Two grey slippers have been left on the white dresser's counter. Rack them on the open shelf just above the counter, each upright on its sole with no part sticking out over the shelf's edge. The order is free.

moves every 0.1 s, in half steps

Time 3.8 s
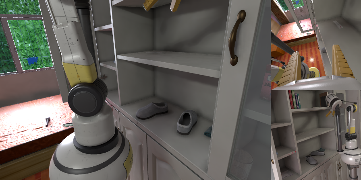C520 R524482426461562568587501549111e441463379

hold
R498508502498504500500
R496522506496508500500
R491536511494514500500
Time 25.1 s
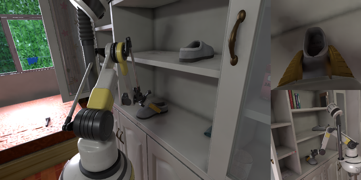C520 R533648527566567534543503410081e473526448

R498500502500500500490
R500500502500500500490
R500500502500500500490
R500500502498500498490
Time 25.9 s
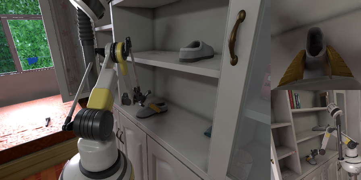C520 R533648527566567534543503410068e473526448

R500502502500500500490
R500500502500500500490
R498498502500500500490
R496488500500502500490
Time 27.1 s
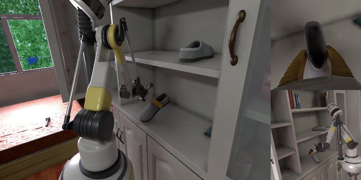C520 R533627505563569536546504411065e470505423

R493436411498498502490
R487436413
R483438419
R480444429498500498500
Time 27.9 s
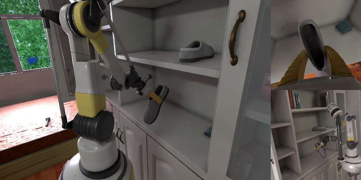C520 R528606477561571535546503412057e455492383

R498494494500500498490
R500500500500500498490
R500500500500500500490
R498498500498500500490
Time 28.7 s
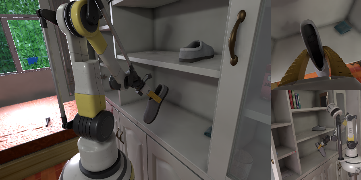C520 R527605476562570535546503411047e455492381

R507508512500502500490
R515518525500506500490
R524526538
R530530542498506502500
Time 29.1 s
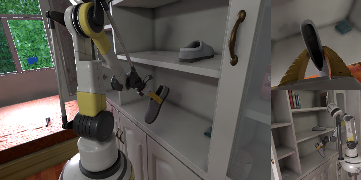C520 R530609481563570533544503410044e458493390

R536532540
R538534536500504502490
R542534531
R544534527500502500500
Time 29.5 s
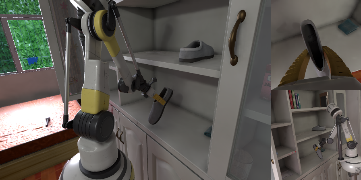C520 R538616489563571531541503409043e466497404

R547532525
R549528525
R551532523500500498500
R549534523
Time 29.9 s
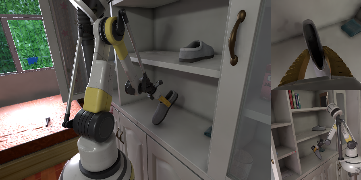C520 R548623494563571530542502409043e473502414

R547538521502500494500
R545540521
R541544519502500494500
R539550518
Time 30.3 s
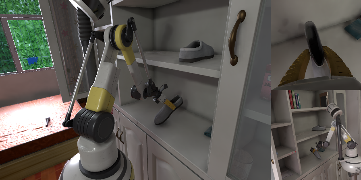C520 R557631498565570531542501409043e482509424

R535552516500498496500
R531552514
R525550512500498498500
R519546509
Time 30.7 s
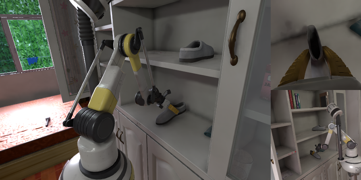C520 R564642501566568532543501410042e489518432

R516536507
R510524505498500500540
R506512502500500500540
R502504500500500500540
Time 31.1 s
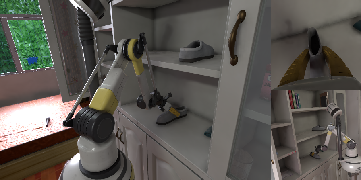C520 R566647502566568531543500410042e492522436

R502504500500500500540
R502504500500500500540
R498500500500500500540
R498498500500500500531
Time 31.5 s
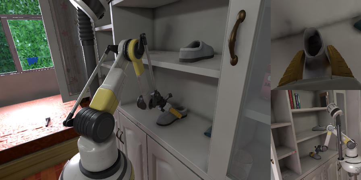C520 R566648502566568531543500410081e492523436

hold
hold
hold
hold
hold
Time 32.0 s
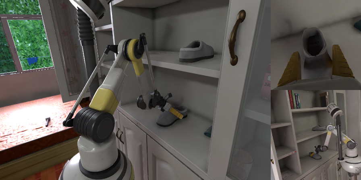C520 R566648502566568531543500410111e492522436

R490494493500498502500
R481490489498496502500
R473496482498492502500
R471508484498492502460
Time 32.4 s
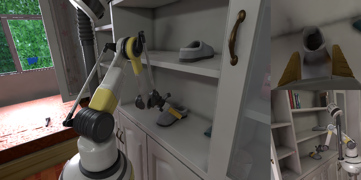C520 R562647499564569533547499412111e491520434

R479514487498494502460
R485512491498496502460
R492508496
hold
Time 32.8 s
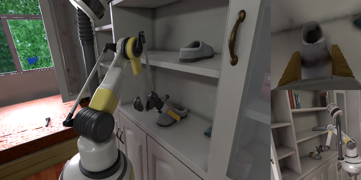C520 R559649498563570534549499413098e491521435

R500502500500500500460
R500500500498500500490
R502500498498500500490
R502500498498500500490
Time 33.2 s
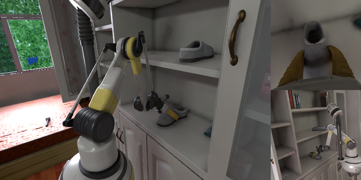C520 R559649498562571534549499413081e491520434

R502502500500500500490
R500502502500500500490
R500502502500500500490
R502502498500500498490
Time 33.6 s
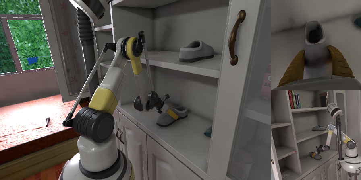C520 R559649498562571535550499413074e491520434

R504502498498502498490
R502502500498502498490
R502502500498502500490
R504502500500502500490
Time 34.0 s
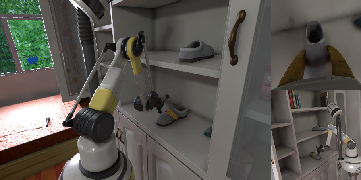C520 R559649498562571534549499413068e491520434

R504502502500502500490
R504502502500500500490
R502502502500500500490
R502502502500500498490
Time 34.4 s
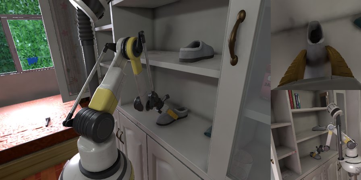C520 R559649498562571534549499413063e491520434

R502502502500502498490
R502502502500502500490
R502502502500502500490
R502500502500500500490
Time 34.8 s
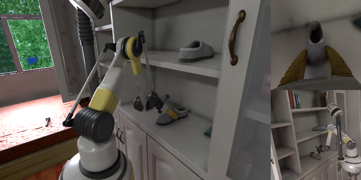C520 R559649498562570534549499413058e491520434

R498488500500500500490
R492472496500502500490
R481446483500502500490
R472428470500504500490
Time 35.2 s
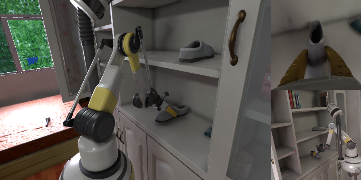C520 R557641496562571533548499413054e488516430

R465416456502506500490
R459416443502510500490
R456418433502512500500
R454422427500512500500
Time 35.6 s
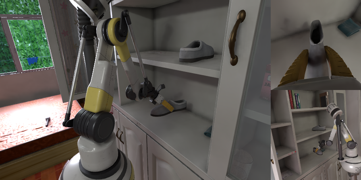C520 R549626486563571530543500410051e476502414

R455426423500512500490
R456432425500514500500
R460440431500514500490
R464448440500512500490
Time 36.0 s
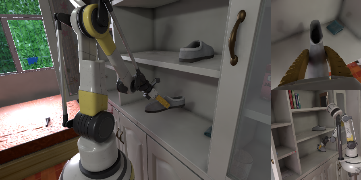C520 R539611469565572523533500406048e461493392

R473460452500508500490
R480470465500506500500
R489484481500504500500
hold
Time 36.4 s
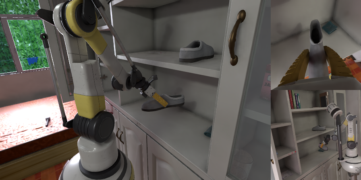C520 R536606462566572521530500404046e453492379

hold
R502498502
R500498500500500500490
R498496496
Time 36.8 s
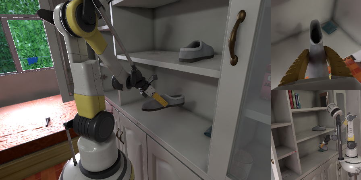C520 R536606463566572521530500404046e454492379

R493488486500504500500
R486474471500508502500
R477456451500514502500
R472442432500516502500
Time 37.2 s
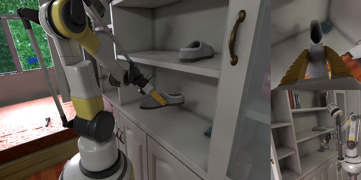C520 R533599455566573516523501403045e448493369

R469434424500518502500
R467426418498520502500
R465424418498522502500
R467424420500522502500
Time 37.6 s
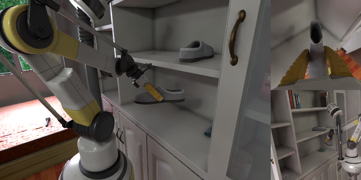C520 R525584439566575507509501400045e435501345

R467420420500522502500
R469418422498522502500
R471416424498520502500
R474414428498520504500
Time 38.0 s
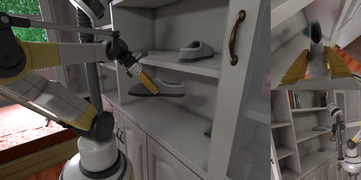C520 R519567423564577498495501400045e427513327

R478408431498520504500
R484402437498518502500
R491396447498514500500
R501392458496512498500
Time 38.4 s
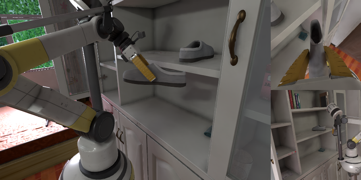C520 R516550412562578491485500401045e421519323

R512388471496506496500
R523388485498498494500
R536398508501488488500
R544410529501478480500
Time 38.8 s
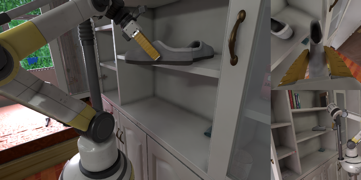C520 R521525409566575492488501401045e419515329

R547430547501472476500
R544446559503468476500
R542462571503466476500
R539470581506464474500
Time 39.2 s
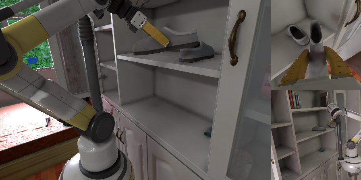C520 R530515422577563509510502401045e420512333

R538480593506464474500
R538486600505466476500
R539496609505468478500
R539502613507470480500
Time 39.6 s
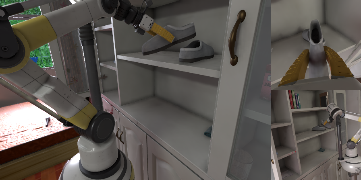C520 R538513442582550529533502406045e422509336

R539508615505474484500
R537514610504478492500
R535522610500484500500
R533526610498490506500
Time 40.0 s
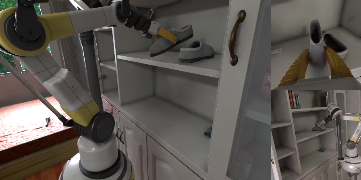C520 R546516464579546540544501410045e430502346

R529530614493496512500
R527532612491500517500
R523534612489504521500
R520536603489506521500
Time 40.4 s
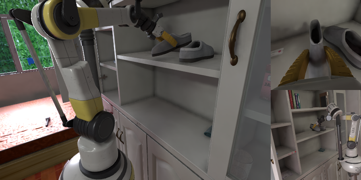C520 R552522487574558535543501410045e445494366

R514534591489508521500
R511534575489508519500
R509530555491504513500
R508528539496502508500
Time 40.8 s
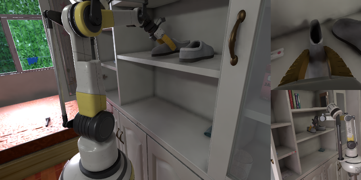C520 R555529501568568527538498408045e457493385

R507520518
R506514504500500502540
R504510500502502498540
R502508502500502498540
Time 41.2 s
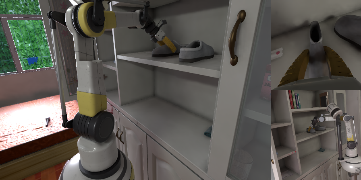C520 R555532503567569527538499408045e458493388

R500506502500502498540
R500506502498500498540
R500502500500500498540
R500500498500500498527
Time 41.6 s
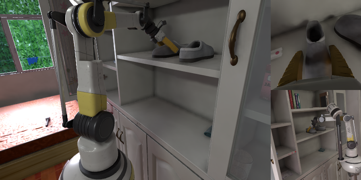C520 R555533503567569527538499408103e458493388

hold
hold
R490488495502500500500
R481474487504498498500
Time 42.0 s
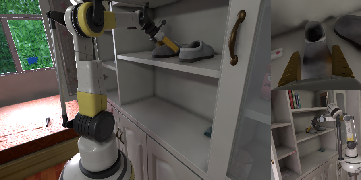C520 R555531502567569527538499408111e458493387

R475462478512494495500
R478456469518488493500
R475456452523484489500
R472460432523482485500
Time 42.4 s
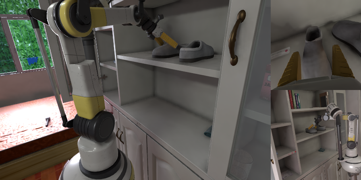C520 R550523495568560541546508412111e451492375

R465470418519482485500
R462480407513486485500
R460488407505490486500
R457490409499492488500
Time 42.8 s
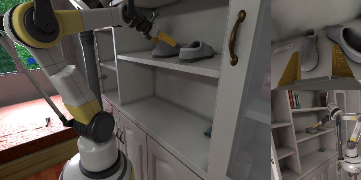C520 R541519476569550553556510418111e436498353

R457488417494494492500
R458488427492496494500
R464488440490496497500
R469488452490498499500
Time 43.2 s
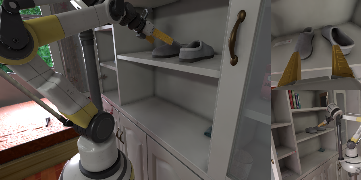C520 R533516462569550553559503419111e426506340

R476488464492500500500
R483490477494500500500
R491494487
hold
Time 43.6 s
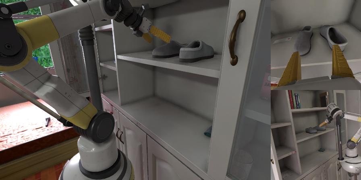C520 R530514457569551551559501419111e424508336

hold
hold
hold
hold
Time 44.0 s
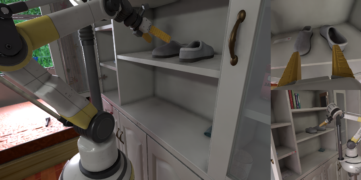C520 R530514457569551551559501419111e424508336

hold
hold
hold
hold
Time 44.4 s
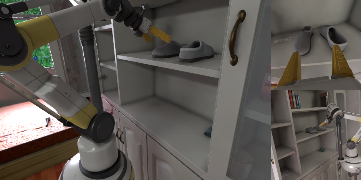C520 R530514457569551551559501419111e424508336

done
